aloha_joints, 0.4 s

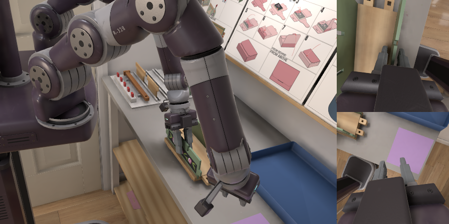R joints 50 48 -4 111 -124 -37 44, 406 -428 183, 40 30 -87, 60 -80 0, 34. L joints -30 47 34 81 -100 -19 51, 416 -104 63, 5 -40 -91, -99 -12 0, 26. Torso joints 771. Base. Camera 54 -876 734, 30 79 -53, 95 -32 7
[-0.530, 0.822, 0.586, 1.408, -1.754, -0.335, 0.889, 0.28, 0.873, 0.840, -0.072, 1.945, -2.163, -0.647, 0.763, 0.36, 0.771, 0.000, 0.000, 0.000]

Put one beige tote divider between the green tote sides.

[-0.531, 0.763, 0.508, 1.514, -1.838, -0.342, 0.979, 0.28, 0.874, 0.840, -0.071, 1.945, -2.163, -0.647, 0.762, 0.36, 0.771, 0.000, 0.000, 0.000]
